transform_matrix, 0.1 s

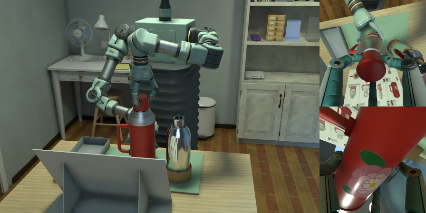R 515 92 125, 87 49 0, -49 87 0, 106, tips 0 -80 145, 34 36 146, -38 36 149. L 528 79 301, 0 0 -100, -51 86 0, 55, tips 0 30 146, 31 -18 146, -35 -20 146. Base. Camera 1710 600 778, -87 -33 -36, -35 94 -1
right matrix: 0.004 -0.490 0.872 0.515 0.002 0.872 0.490 0.092 -1.000 0.000 0.004 0.125; gripper: 0.106; thumb: 0.000 -0.080 0.145; index: 0.034 0.036 0.146; middle: -0.038 0.036 0.149
left matrix: -0.859 -0.511 0.000 0.528 -0.511 0.859 0.001 0.079 -0.001 0.001 -1.000 0.301; gripper: 0.055; thumb: 0.000 0.030 0.146; index: 0.031 -0.018 0.146; middle: -0.035 -0.020 0.146
base: 0.000 0.000 0.000

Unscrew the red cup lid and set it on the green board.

right matrix: 0.003 -0.490 0.872 0.515 -0.002 0.872 0.490 0.093 -1.000 -0.003 0.001 0.125; gripper: 0.091; thumb: 0.000 -0.036 0.149; index: 0.006 0.003 0.134; middle: -0.009 0.005 0.140
left matrix: -0.434 -0.901 -0.003 0.527 -0.901 0.434 0.001 0.077 0.000 0.003 -1.000 0.304; gripper: 0.040; thumb: 0.000 -0.001 0.129; index: -0.011 0.002 0.121; middle: 0.006 0.004 0.123
